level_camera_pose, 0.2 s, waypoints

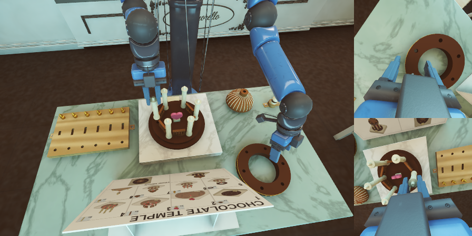R -76 446 352, 3 97 -24, -99 0 -13, 24. L 386 596 226, 21 94 -27, -79 0 -61, 66. Base. Camera 635, 0 85 53, 100 -1 0
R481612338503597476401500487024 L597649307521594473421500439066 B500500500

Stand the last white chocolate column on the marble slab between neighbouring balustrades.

R481615338503597476401500487019
